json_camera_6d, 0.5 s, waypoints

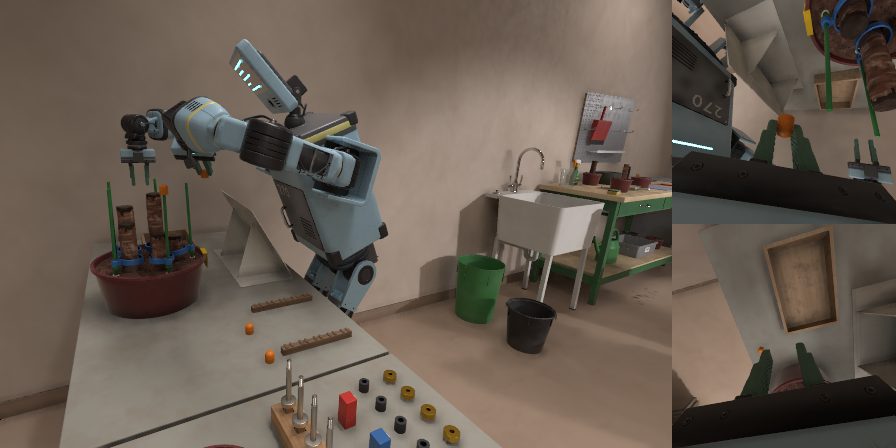R -727 -156 1371, -4 97 25, 87 -9 48, 34. L -399 -162 1119, -2 51 86, -100 -5 0, 21. Base. Camera 1301, 4 -97 -25
{"right": {"position": [-0.727, -0.156, 1.371], "rotation": [-0.487, -0.241, 0.839, 0.872, -0.089, 0.481], "gripper": 0.034}, "left": {"position": [-0.399, -0.162, 1.119], "rotation": [-0.044, 0.860, -0.509, -0.999, -0.049, 0.003], "gripper": 0.021}, "base": [0.000, 0.000, 0.000]}

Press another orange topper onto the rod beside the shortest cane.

{"right": {"position": [-0.727, -0.156, 1.371], "rotation": [-0.487, -0.241, 0.839, 0.872, -0.089, 0.481], "gripper": 0.034}, "left": {"position": [-0.412, -0.160, 1.116], "rotation": [-0.045, 0.861, -0.507, -0.999, -0.052, 0.001], "gripper": 0.000}, "base": [0.000, 0.000, 0.000]}
